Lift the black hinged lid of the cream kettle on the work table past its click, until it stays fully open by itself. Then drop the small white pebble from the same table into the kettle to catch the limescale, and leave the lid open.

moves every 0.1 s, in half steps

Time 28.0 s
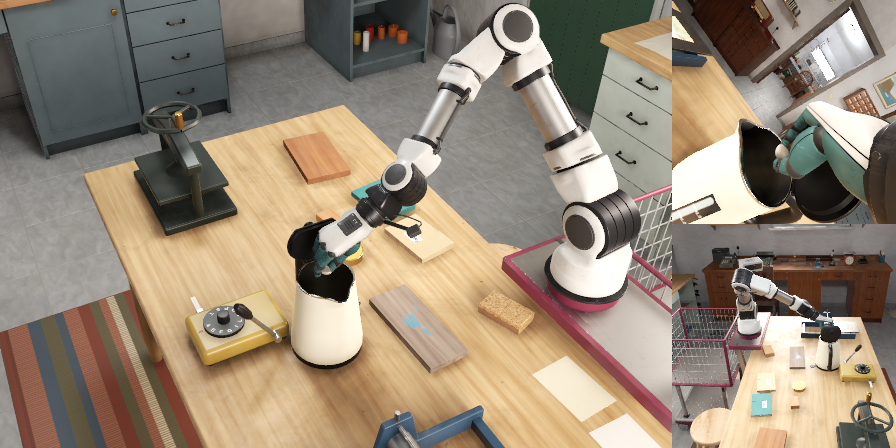C539 R492754529462592510427477436009t515531624i515565626m507544564r490543557e582663605

R492538504m499500503r500499503
R494524502m500500503r500499502e489524517
R496512500
hold
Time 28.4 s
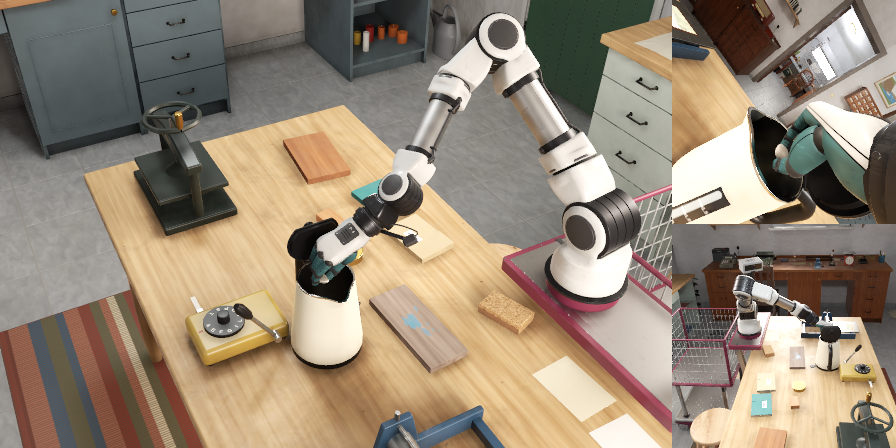C539 R491759529462592510427477436009t515531625i515565626m507544567r490542559e578669608

hold
Rt500504499i500496499
Rt500501500i500499500
Rt500499500i500501500
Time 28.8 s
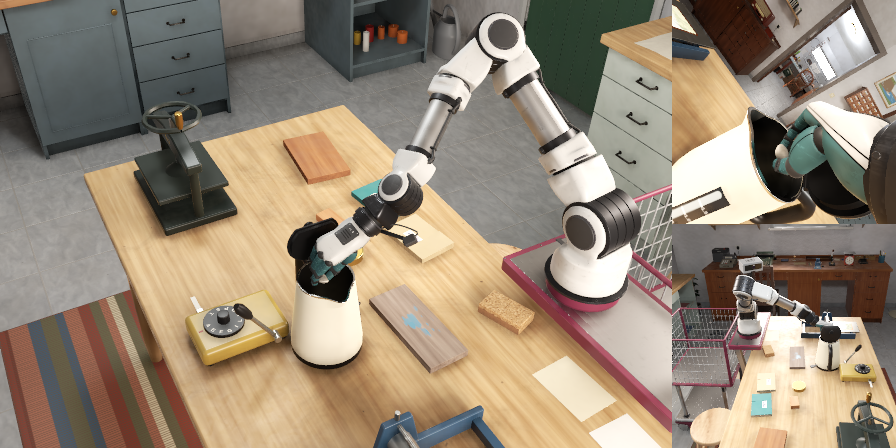C539 R491759529462592511427477436010t515530625i515566626m507544568r490541560e578668608

Rt500496500i500503500
Rt500494500i500505500
Rt500489500i500509500m500500502r500499503
Rr500499505
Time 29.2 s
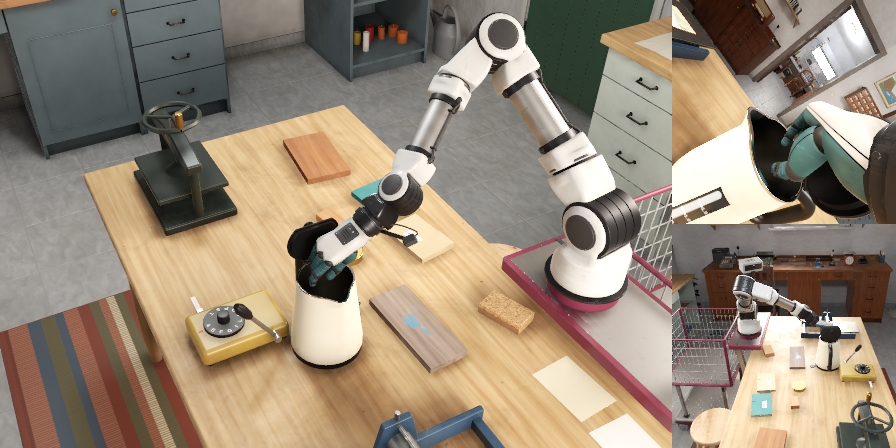C539 R491759529462592511427477436021t515522625i515573626m507544569r490541561e578668608

Rt500495499i500504499m499499505r500499505
Ri500500499m499499505
Rr500500502
R500500498
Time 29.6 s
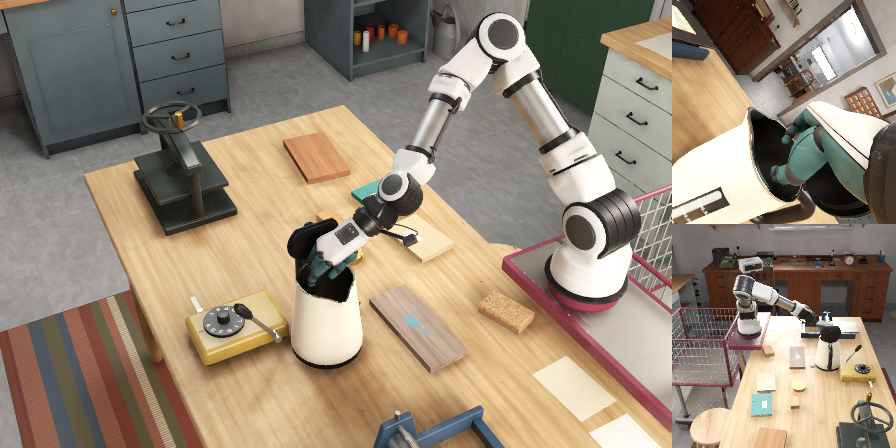C539 R491759529462592511427477436024t515519624i515574625m506543574r490540566e578668608

R502490496
R506476494
R514454493
R521434489e566430459
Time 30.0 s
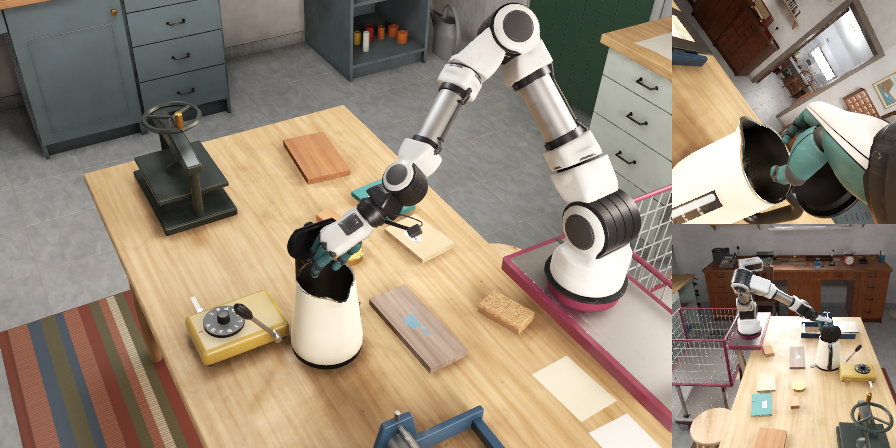C539 R493750529461592511427477436024t515519624i515574625m506543574r490540566e584661604

R531422484e581420446
R537420480e594416431
R543420476
R541426478
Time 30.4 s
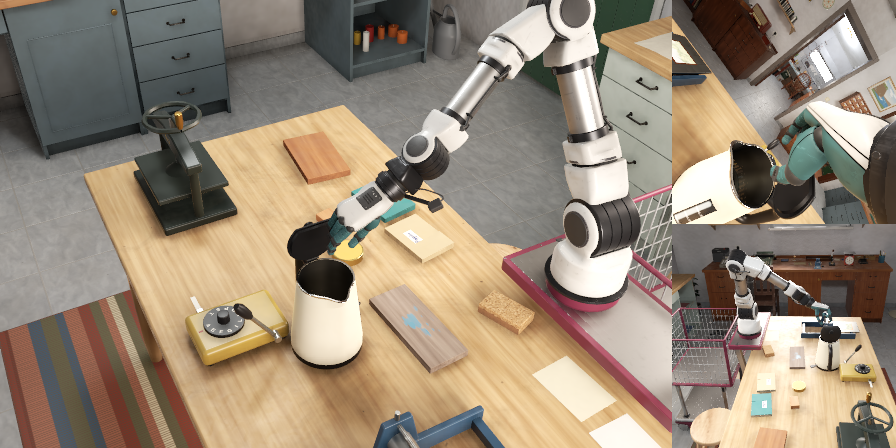C539 R502732525461592511427477436024t515519624i515574625m506543574r490540566e603644589

R535440480
R527452483
R519466487
R509482490
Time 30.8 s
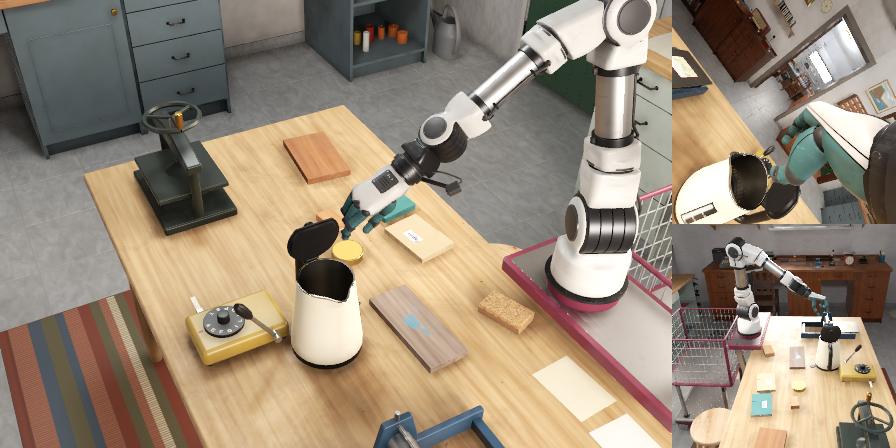C539 R508722522462592511427477436024t515519624i515574625m506543574r490540566e621633566

R502496496
hold
hold
hold
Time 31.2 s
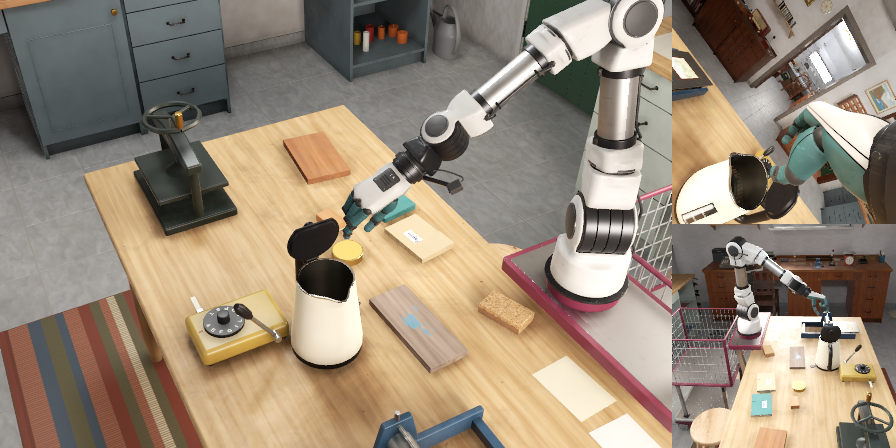C539 R508721522462592511427477436024t515519624i515574625m506543574r490540566e623632563

hold
R496504498
R496506498
hold
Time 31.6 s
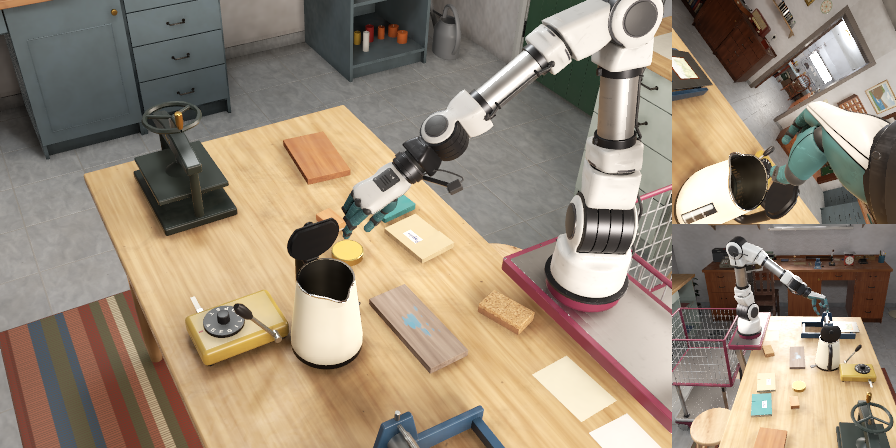C539 R508721522462592511427477436024t515519624i515574625m506543574r490540566e623632563

R496506498
hold
hold
hold
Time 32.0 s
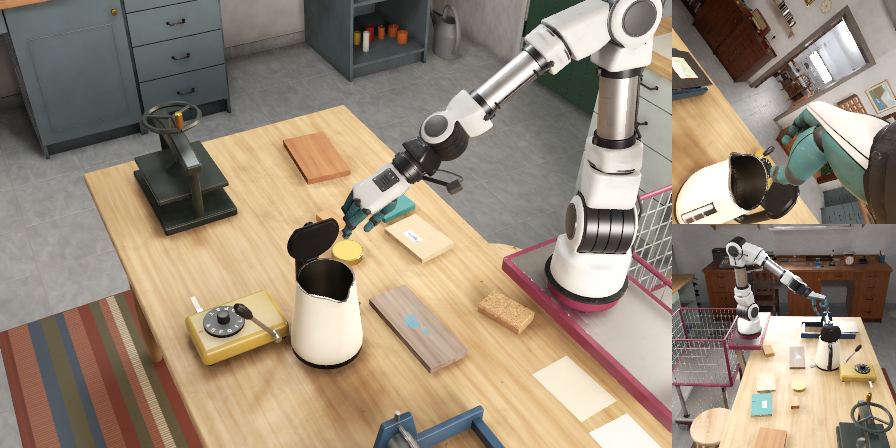C539 R508721522462592511427477436024t515519624i515574625m506543574r490540566e623632564

hold
hold
hold
hold
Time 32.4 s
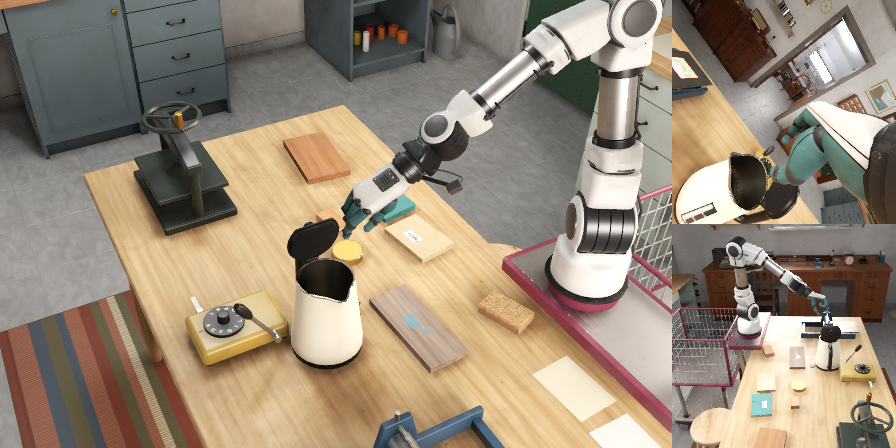C539 R508721522462592511427477436024t515519624i515574625m506543574r490540566e623632564

hold
hold
hold
hold
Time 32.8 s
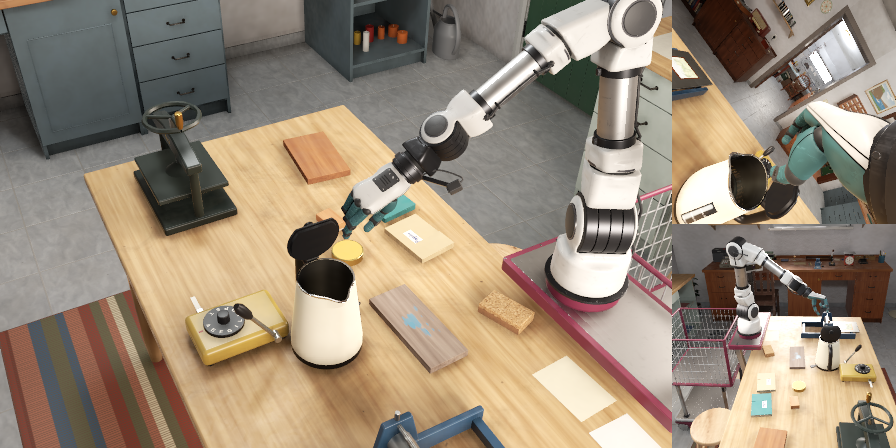C539 R508721522462592511427477436024t515519624i515574625m506543574r490540566e623632564

hold
hold
hold
hold
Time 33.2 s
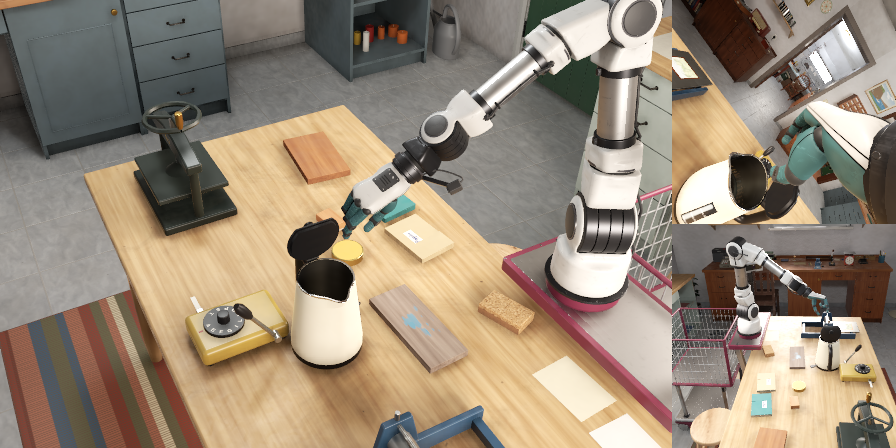C539 R508721522462592511427477436024t515519624i515574625m506543574r490540566e623632564

done
